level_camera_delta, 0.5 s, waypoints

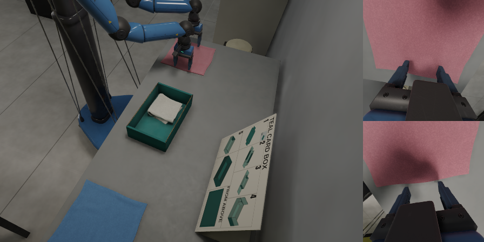R 63 891 1049, 0 100 1, 94 0 -33, 71. L 123 895 1263, 4 100 -1, -94 4 34, 71. Base. Camera 934, 5 80 60, 100 -6 0

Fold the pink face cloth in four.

R506526522499501501500 L524522519502500503500 B500500500
